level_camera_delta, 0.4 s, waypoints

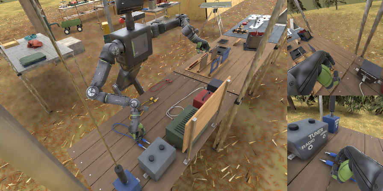R -100 810 535, 39 88 -28, -59 0 -81, 2, tips 18 35 104, 18 60 106, 6 43 73, -10 40 65, -21 39 58. L 414 559 1095, 12 88 -45, -96 0 -27, 10, tips 17 -29 106, 17 -65 108, 6 -44 74, -10 -40 66, -22 -40 59. Base. Camera 827, -7 65 76, 99 11 0

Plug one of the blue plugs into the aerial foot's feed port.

R501518500500500500504t499497503i499502503m500500502r500500502l500500501 L500500500500500500501t500501501i500500500m500500501r500500500l500500499 B500500500
